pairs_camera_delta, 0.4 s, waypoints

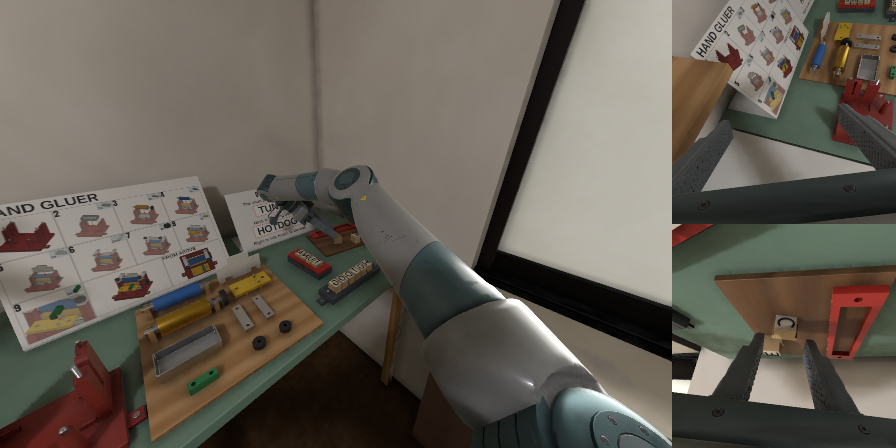R -16 25 834, 72 52 46, -26 -41 87, 48. L -634 48 154, 23 31 92, 93 23 -30, 128. Base. Head -38 25. Camera 435, 0 -90 -43

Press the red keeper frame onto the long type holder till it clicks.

R: position x=+4 y=+9 z=+5 rotation rx=+1.2 ry=+1.7 rz=-3.7 grip=-6 | L: position x=+0 y=+0 z=+0 | base forward=+0 left=+0 turn_left=+0.0
